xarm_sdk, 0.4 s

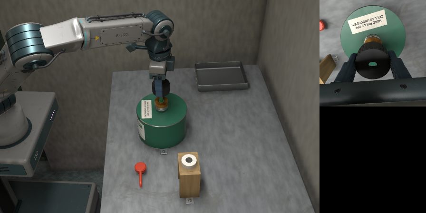R 596 61 211, 0 0 -100, 7 100 0, 54. Camera 687 -873 993, -8 73 -68, 100 7 -3
arm.set_servo_cartesian([596.1, 61.4, 210.6, 180.0, -0.3, 175.8])
arm.set_gripper_position(419)

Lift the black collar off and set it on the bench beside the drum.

arm.set_servo_cartesian([558.3, 132.0, 217.1, 180.0, -0.2, 156.8])
arm.set_gripper_position(342)
